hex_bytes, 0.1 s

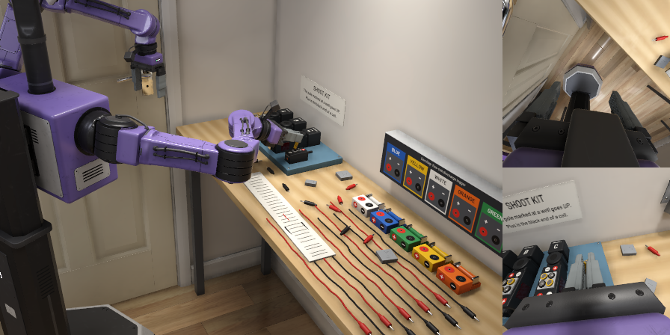R 155 717 1527, 84 36 40, 43 0 -90, 9. L -321 597 1614, 0 100 0, 81 0 -58, 94. Base. Camera 823, 1 48 88, 100 -1 0

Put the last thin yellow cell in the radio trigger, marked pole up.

7EF8077FB7E885E808FFF800800800800800800000800800800
